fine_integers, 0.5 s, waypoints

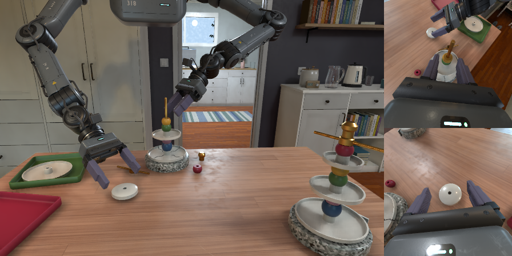R 595 -116 886, 62 55 -56, 66 -75 0, 88. L 421 46 1012, 35 -68 -64, -89 -47 0, 43. Base. Camera 1161 -49 1186, -93 20 -30, 21 98 1
59479,-11592,88595,-23486,-8927,-12564,8792,42086,4631,101199,21475,-12966,9987,4307,0,0,0

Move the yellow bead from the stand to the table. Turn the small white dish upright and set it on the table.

60473,-10766,85529,-23514,-8884,-12452,8792,43361,2190,99212,21486,-12958,9988,4307,-3,12,-1
